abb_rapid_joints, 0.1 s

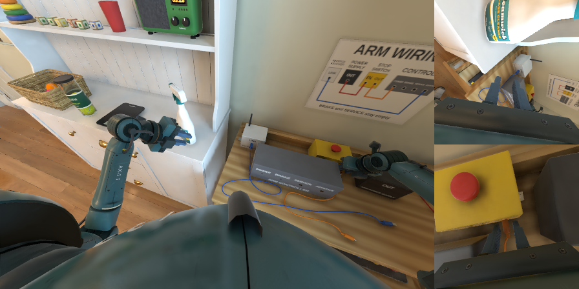R joints 33 61 -48 74 59 -50 23, 525 -500 54, 42 -9 -90, -21 -98 0, 27. L joints 10 18 0 126 -136 91 61, 458 176 225, 54 -47 -69, 39 -59 71, 26. Torso joints 486. Base. Camera 107 11 612, 66 9 -75, 13 -99 0
T_ROB_R: MoveAbsJ [33.5,61.1,-48.1,73.9,59.3,-49.7,23.3], vmax, fine, tool0;
T_ROB_R: g_MoveTo 27.2;
T_ROB_L: MoveAbsJ [10.1,17.9,-0.1,126.0,-136.4,90.9,60.7], vmax, fine, tool0;
T_ROB_L: g_MoveTo 25.8;
Set_torso [486.2];
Set_base [0.0,0.0,0.0];

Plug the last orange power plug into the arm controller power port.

T_ROB_R: MoveAbsJ [33.5,61.4,-48.1,74.5,59.3,-50.0,23.6], vmax, fine, tool0;
